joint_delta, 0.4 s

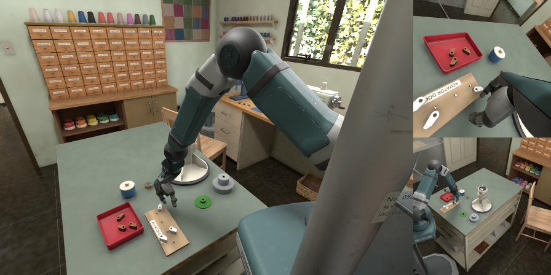R joints -44 45 108 10 1, 411 358 61, -24 -23 -94, 69 65 -33, 25, tips 15 19 125, 15 75 125, 6 44 74. Torso joints 693. Base. Camera -176 328 635, 87 -16 -46, -17 -99 2

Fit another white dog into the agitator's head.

R517484593307669489t501502500i501498500m500500500 B500500500
